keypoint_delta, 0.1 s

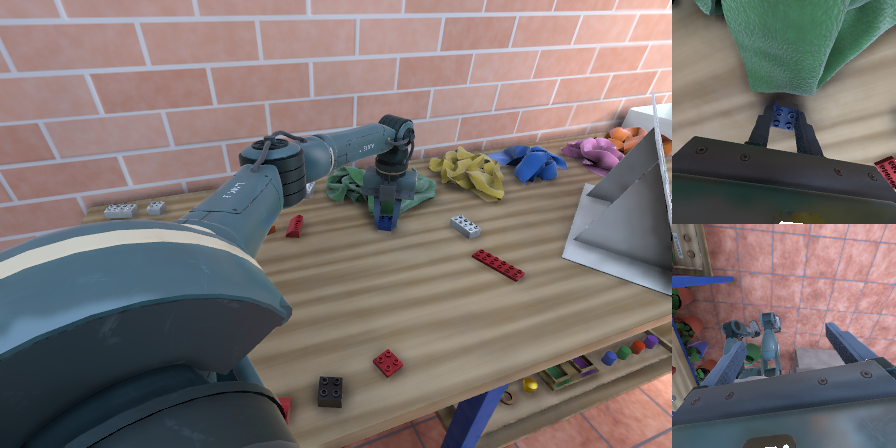R 420 168 -154, 0 100 0, 59 0 -81, 110. L 116 427 638, 0 100 0, 97 0 -24, 30. Base. Head 54 34. Camera 446, 0 57 82, 100 0 0

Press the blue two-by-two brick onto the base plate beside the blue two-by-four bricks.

L478482496470500506530500494 B500500500
